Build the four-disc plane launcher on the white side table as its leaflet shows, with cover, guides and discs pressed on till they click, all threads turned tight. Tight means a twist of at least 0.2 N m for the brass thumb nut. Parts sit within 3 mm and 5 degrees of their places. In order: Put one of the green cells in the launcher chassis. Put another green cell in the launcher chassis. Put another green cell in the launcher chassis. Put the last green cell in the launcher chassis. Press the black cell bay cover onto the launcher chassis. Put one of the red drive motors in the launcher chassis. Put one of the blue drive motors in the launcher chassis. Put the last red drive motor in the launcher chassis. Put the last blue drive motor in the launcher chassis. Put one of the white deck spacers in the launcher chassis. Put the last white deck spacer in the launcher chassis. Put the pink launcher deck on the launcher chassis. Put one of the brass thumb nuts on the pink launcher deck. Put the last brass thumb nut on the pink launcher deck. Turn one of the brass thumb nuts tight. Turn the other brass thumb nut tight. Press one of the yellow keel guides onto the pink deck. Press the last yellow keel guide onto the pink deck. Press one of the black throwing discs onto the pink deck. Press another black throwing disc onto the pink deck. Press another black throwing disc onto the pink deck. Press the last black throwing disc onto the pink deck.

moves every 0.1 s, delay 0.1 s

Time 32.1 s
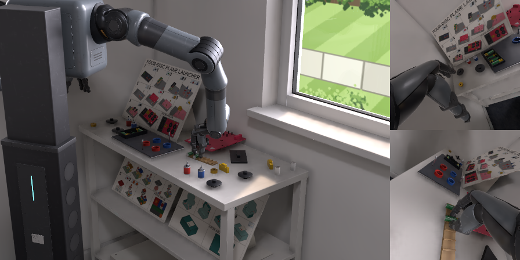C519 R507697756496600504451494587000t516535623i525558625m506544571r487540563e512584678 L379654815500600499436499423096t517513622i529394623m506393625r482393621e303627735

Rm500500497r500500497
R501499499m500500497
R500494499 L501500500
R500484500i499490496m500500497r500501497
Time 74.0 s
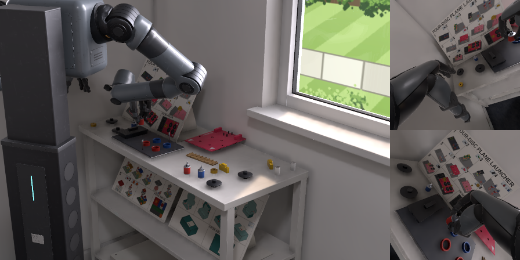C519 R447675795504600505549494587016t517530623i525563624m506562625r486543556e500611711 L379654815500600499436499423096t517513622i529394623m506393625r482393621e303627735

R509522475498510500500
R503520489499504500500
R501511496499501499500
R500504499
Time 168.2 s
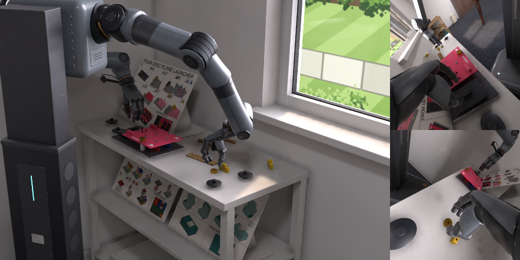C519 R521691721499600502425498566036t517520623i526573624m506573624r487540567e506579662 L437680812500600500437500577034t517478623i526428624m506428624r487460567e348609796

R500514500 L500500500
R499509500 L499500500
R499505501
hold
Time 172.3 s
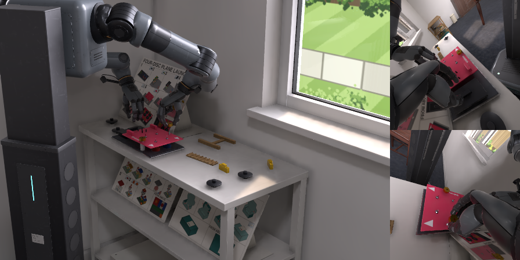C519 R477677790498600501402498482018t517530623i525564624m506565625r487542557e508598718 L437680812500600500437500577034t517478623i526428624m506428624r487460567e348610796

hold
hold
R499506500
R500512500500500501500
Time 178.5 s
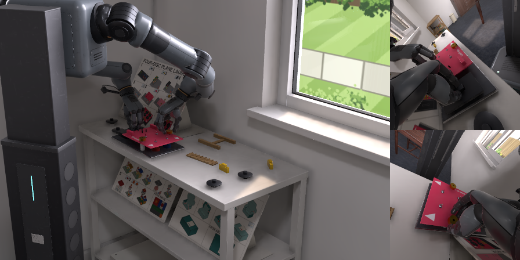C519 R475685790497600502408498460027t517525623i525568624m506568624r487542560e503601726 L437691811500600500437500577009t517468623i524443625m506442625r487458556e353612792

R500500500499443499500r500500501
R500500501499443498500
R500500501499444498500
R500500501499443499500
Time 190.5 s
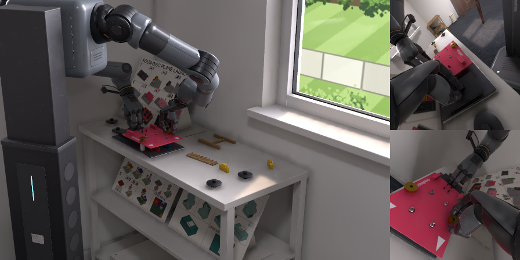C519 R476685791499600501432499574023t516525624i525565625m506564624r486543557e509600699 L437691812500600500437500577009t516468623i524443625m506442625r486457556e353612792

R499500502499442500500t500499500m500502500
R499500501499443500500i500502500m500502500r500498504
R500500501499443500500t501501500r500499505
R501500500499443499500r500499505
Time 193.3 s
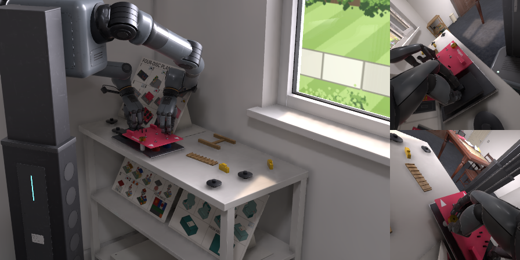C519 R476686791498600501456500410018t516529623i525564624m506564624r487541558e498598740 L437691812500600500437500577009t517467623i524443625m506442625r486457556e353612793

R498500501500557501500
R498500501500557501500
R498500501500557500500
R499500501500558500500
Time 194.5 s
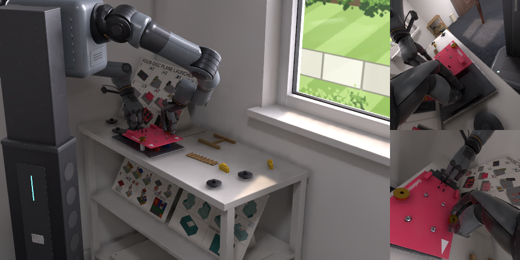C519 R476686791499600501446499584021t516527624i525565624m506564624r487542556e511596697 L437691812500600500437500577009t516467623i524443625m506442625r486457556e353612792

R500500502500449500500i500502500
R500500502500444500500
R500500501500443500500
R500500500499443500500
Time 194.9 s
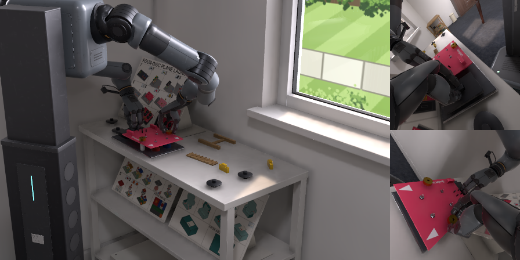C519 R476685791499600502405498532025t516525624i525567624m506567624r487542556e508602708 L437691812500600500437500577009t517467623i524443625m506442625r486457556e353612792

R500499501499442500500
R500499501499442500500t500500499
R500500500499443499500i500501500m500501500r500499503
R500500500499443499500t500499500r500499505
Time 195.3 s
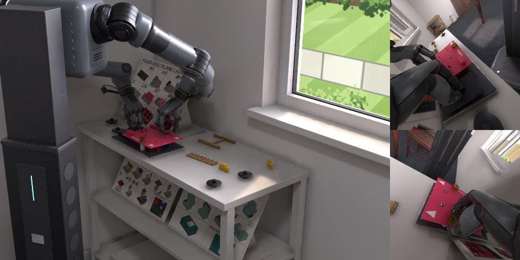C519 R476685791498600502408499460025t516525624i525567624m506567624r487542556e503601729 L437691812500600500437500577009t516467623i524443625m506442625r486457556e353612792

R501499501499443499500
R501499501499443499500r500500503
R501500500499443499500i500501500r500500504
R501500500499442499500r500499504
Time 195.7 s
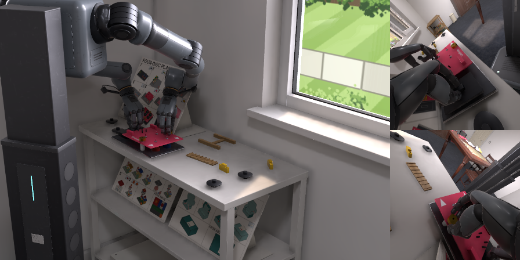C519 R475686791497600501478501403027t516524624i525568624m506568624r487541561e497597743 L437691812500600500437500577009t517467623i524443625m506442625r486457556e353612792

R500500501499445499500t500503500i500498500m500498500r500499505
R500500501499455499500t501506500i500496500m500496500
R501501500499467499500
R501501500500482499500t500505500i500496500m500496500
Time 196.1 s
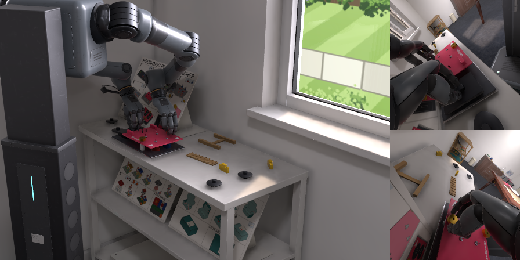C519 R475686790498600500552501415024t517527624i525567624m506567624r487540566e496591748 L437691812500600500437500577009t516467623i524443625m506442625r486457556e353612792

R500500500500494500500t500504499i500499500m500499500
Rt500511497i500496499m500497499r500500498
Rt501518494i499493498m500494497r500500497
R501501500500502500500t501519494i499492498m500493497
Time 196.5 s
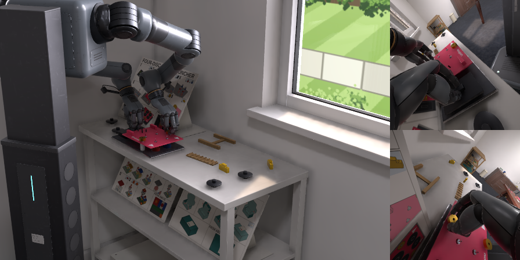C519 R475686790498600500565501424020t517528624i525565625m506565624r487540567e497590748 L437691812500600500437500577009t517467623i524443625m506442625r486457556e353612792

R501501500500512500500t501520494i499490497m500491497r500500497
R501500499500524500500t501519494r500500497
R500500499499539500500r500500497
R500500500499551500500i499492498r500500497e497518490
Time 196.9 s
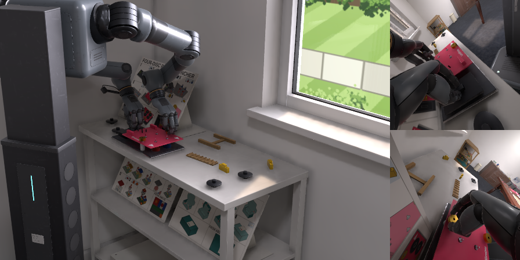C519 R476686791498600500556501417018t517530623i525564624m506564624r487540563e496591748 L437691812500600500437500577009t516467623i524443625m506442625r486457556e353612792

R499501500500557500500r500500497
R499501500500557501500
R499500500500557501500t502518495m500492497r500501498
R499501500500556500500t502517495i499493498r500501498
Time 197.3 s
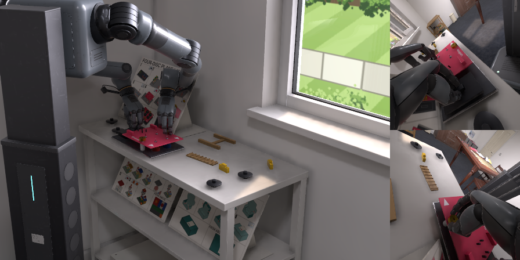C519 R476686791498600500475500403018t516529623i525564625m506564624r487540559e496598743 L437691812500600500437500577009t517468623i524443625m506442625r486457556e353612793

R498501501500556500500m500493497
R498501501501557501500t502516495r500501499
R498501501501557501500
R498500502501557501500i500494498m500494498r500502499
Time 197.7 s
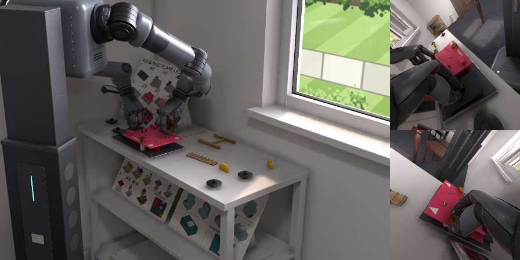C519 R476686791499600500412499453018t517529623i525563624m506564624r487541557e502602728 L437691812500600500437500577009t517468623i524443625m506442625r486457556e353612793

R499500502500557501500
R499500502500557500500t502518495
R499501502501557500500i499493498m500493497
R500501502501554500500t502514496i500495498m500494498
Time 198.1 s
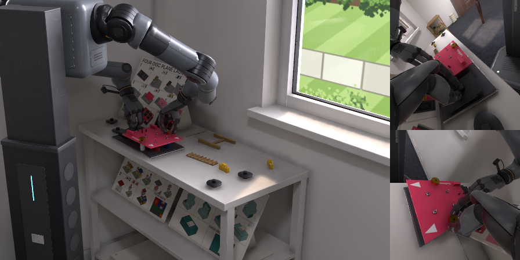C519 R476686791499600500406499535018t516529623i525563624m506564624r486543556e508602708 L437691812500600500437500577009t516468623i524443625m506442625r486457556e353612793

R500500502501545501500t501505499i500498500m500498500
R500500503501531501500t500499500i500501500m500501500
R500500503501506501500t500499500i500502500m500501500
R500500502500482500500t500499500i500502500m500502500
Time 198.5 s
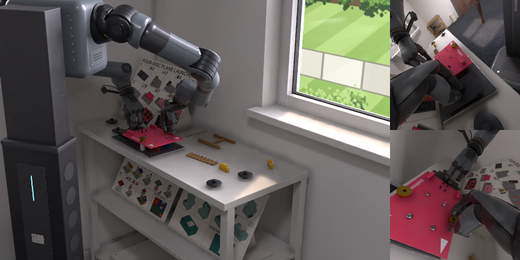C519 R476686791499600500447499585020t516527624i525564624m506564624r486543556e511596698 L437691812500600500437500577009t516468623i524443625m506442625r486457556e353612793

R500500501500462500500t500499499i500503500m500503500
R500500501500449500500i500503500m500503500
R500500501500443500500t500499500
R500500501500442500500t500499500m500502500r500499502
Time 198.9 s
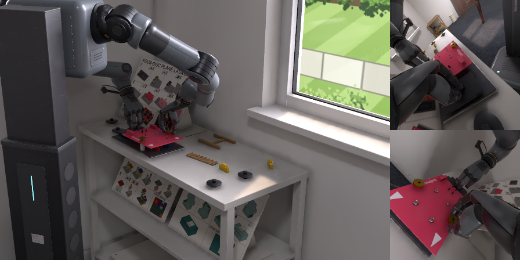C519 R476685791499600501414498552025t517525623i525567624m506567624r486543556e509601703 L437691812500600500437500577009t516468623i524443625m506442625r486457556e353612793

R499500501499442500500i500501500r500499505 L499504501
R499500500499442500500r500499505
R500499500499442500500r500499505 Lm500506498
R500499500498442500500r500499505
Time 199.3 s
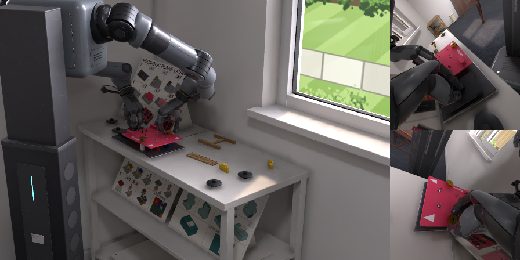C519 R476686791499600502404499471028t517524623i525568624m506568624r487542560e504602724 L437691812500600500437500577009t516467623i524443625m506442625r486457556e353612792

R500499501498443500500r500499505
R500499501499442500500
R500499500499443499500
R500499500499443499500
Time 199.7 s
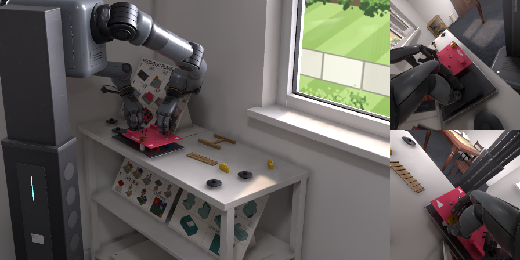C519 R475686791498600502458500409028t517524623i525568624m506569624r487541566e498598740 L437691812500600500437500577009t517467623i524443625m506442625r486457556e353612792

R501500500499442500500
R500500500498444500500t500502500i500499500m500498500
R500500500498454499500t500504500i500496500m500496500
R500500501499467499500m500496500
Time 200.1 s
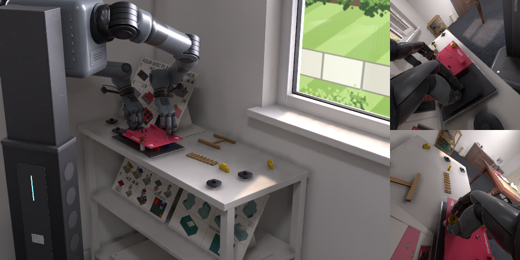C519 R476686790498600501539502408027t517524623i525568624m506568624r487541566e496593747 L437691812500600500437500577009t517467623i524443625m506442625r486457556e353612792

R501501500499482500500t500504500i500496500m500496500
R500500500t500499500i500501500m500501500
Rt500507498i500498499m500498499r500500499
Rt501514496i500495498m500495498r500500497
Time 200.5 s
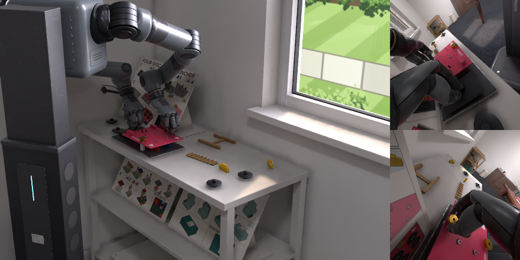C519 R476686790498600500565501424022t517527624i525565624m506564624r487541566e497590748 L437691812500600500437500577009t517467623i524443625m506442625r486457556e353612792

Rt502519495i499492498m500492497
Rr500500497
R501500500500506500500i499492498m500492497r500500497
R501500500500517500500t501517495
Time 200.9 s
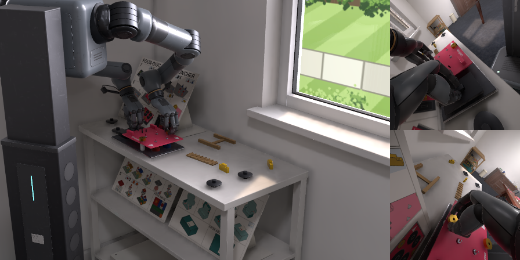C519 R475686791498600500565501424018t517529623i525564624m506564624r487541563e497590748 L437691812500600500437500577009t517467623i524443625m506442625r486457556e353612792

R500501500500532500500r500500497
R500501500500546500500r500500497
R500501500500553500500
R500501500500556500500r500501497e502517483
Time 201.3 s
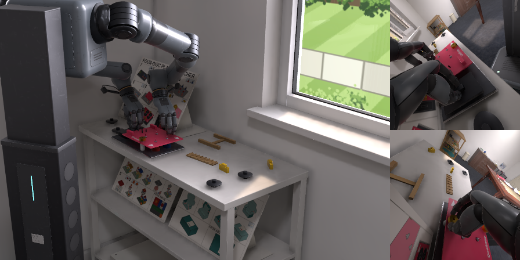C519 R475686791498600500527500404018t517529623i525564624m506564624r487541560e496594747 L437691812500600500437500577009t517467623i524443625m506442625r486457556e353612792

R499501500500556501500
R499501500500557501500
R498500501500556500500r500501499 L499504501
R498500501501555500500
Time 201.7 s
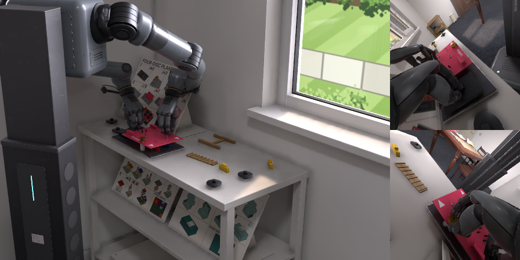C519 R476686791498600500446499416018t517529623i525564624m506564624r487542557e498600739 L437691812500600500437500577009t517467623i524443625m506442625r486457556e353612792

R498501501501556501500
R498501502501556501500
R499501502501557500500
R499500502501556500500
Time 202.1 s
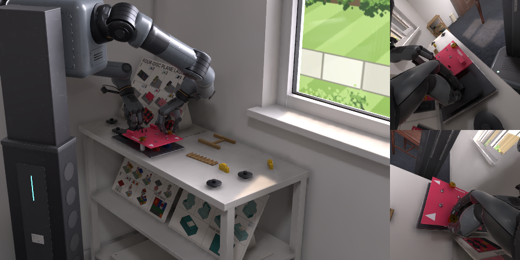C519 R476686791498600500401499483018t517529623i525564624m506563624r486543557e504603721 L437691812500600500437500577009t517468623i524443625m506442625r486457556e353612792

R499500502501556500500
R499501503501556500500
R499501503501551500500t501509498i500496499m500496499
R500500503501539500500t500501500i500501500m500500501
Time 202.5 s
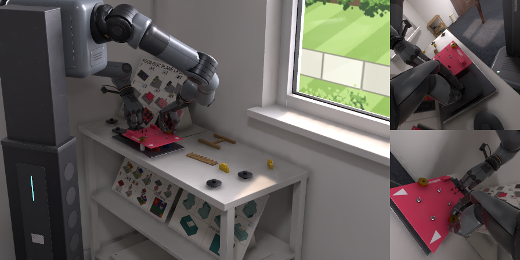C519 R476686791499600499422500562018t517529623i525563624m506563624r486543557e509600701 L437691812500600500437500577009t516467623i524443625m506442625r486457556e353612792

R500500503502518501500t500499500m500501500
R499500503501493501500t500499500i500502500m500502500
R499500501500471500500t500499499i500502500m500503499
R500500501500454499500m500503500
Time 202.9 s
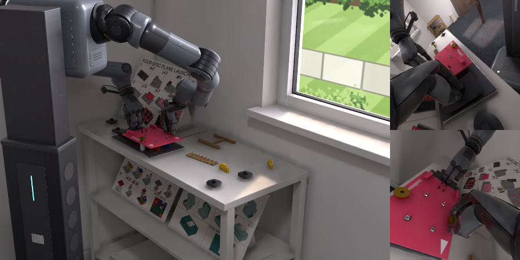C519 R476686791498600501446499584022t516526624i525565624m506564624r486543557e510597698 L437691812500600500437500577009t516467623i524443625m506442625r486457556e353612792

R500500501500445500500
R499500501500442501500i500501500r500499502 L500504501
R499500501500442500500m500501500r500499503
R499500501500442500500r500499503
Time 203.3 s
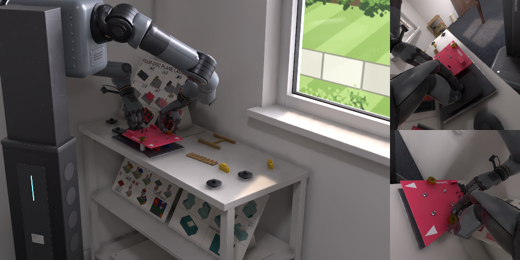C519 R476686791499600501405498533025t517525623i525567624m506567624r486542557e507602711 L437691812500600500437500577009t516467623i524443625m506442625r486457556e353612792

R500499501499442500500
R500499501499442500500t500500501i500501501r500499504
R500499501499443499500m500501501r500499505
R500500500499442499500i500501501r500499505
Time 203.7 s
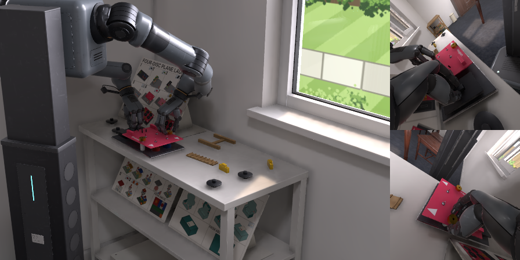C519 R476686791498600502413499451026t517525623i525567624m506568624r487541560e502601731 L437691812500600500437500577009t516467623i524443625m506442625r486457556e353612792

R500499500499442500500i500501500r500500504
R501499501499442500500
R501499501499442499500t500499500
R500500501499442499500
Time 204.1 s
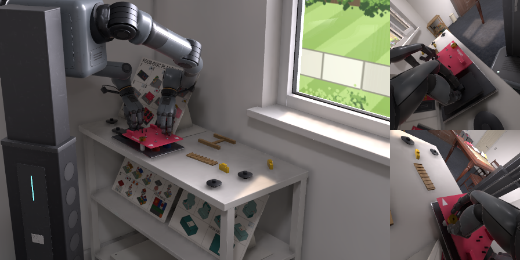C519 R475686791497600501477501403027t516525624i525568625m506569625r487540566e497596744 L437691812500600500437500577009t517467623i524443625m506442625r486457556e354612792

R500500500499448499500t500505500i499495500m500495500
R501500500499460499500
R501500501499475500500i499494500m500494500
R500501501499489500500t501503499i500498499m500499499
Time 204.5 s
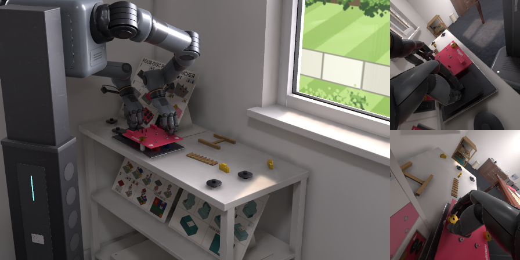C519 R476686790499600501557501418022t517527624i525566625m506565625r487540566e497591748 L437691812500600500437500577009t516467623i524443625m506442625r486457556e354612792

Rt501511497i500495498m500496498r500500498
Rt501518494i499493497m500493496r500500497
Rt501519494i499491497 L499504501
Rm500492497r500500497
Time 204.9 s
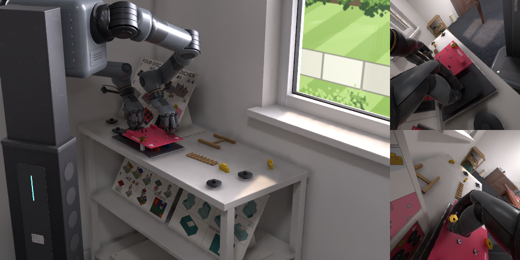C519 R475686791499600500565501424019t517529623i525564624m506564624r487541565e497590748 L437691812500600500437500577009t517467623i524443625m506442625r486457556e354612792

R501500500500502500500i499491498m500491497r500500497
R501500500500511500500
R500500500500524500500r500500497
R500500500500539500500
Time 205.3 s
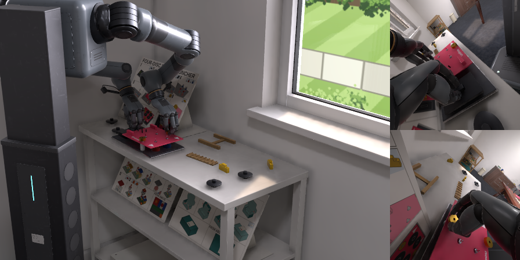C519 R476686791499600500560501420018t517529623i525563624m506564624r487541561e496591748 L437691812500600500437500577009t516467623i524443625m506442625r486457556e353612792

R500500500500550501500
R499500501500555501500r500501498e500517486
R499500501500556501500
R498500501500556500500
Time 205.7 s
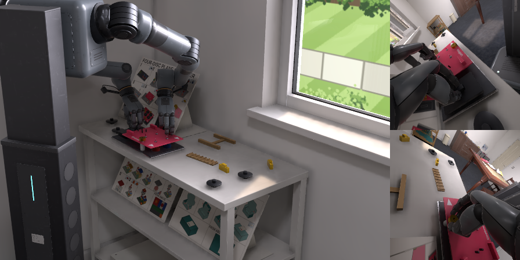C519 R476686791498600500496500400018t517530623i525564625m506564624r487541559e496596745 L437691812500600500437500577009t517467623i524443625m506442625r486457556e353612792

R498501501500556500500r500501498
R498501502501556501500
R498500502501556501500
R498500502501556500500
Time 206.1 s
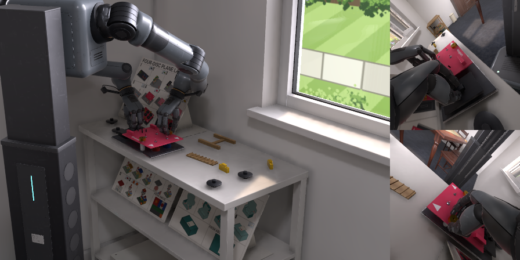C519 R476686791498600500430499428018t517529623i525564625m506564624r487542557e500601733 L437691812500600500437500577009t517467623i524443625m506442625r486457556e353612792

R498500502501556500500
R499500503501556500500
R499500503501557500500
R499501503501556500500
